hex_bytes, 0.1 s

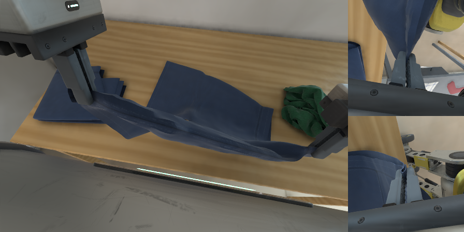R 293 298 80, -5 95 -31, -16 -31 -94, 5. L -129 177 131, -6 94 -33, -15 -34 -93, 4. Base. Head 10 62. Camera 502, 0 88 47, 100 0 0

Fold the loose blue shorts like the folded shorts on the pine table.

79C7F97FD800800800F9F7C28187A7845803802F47800800800800800
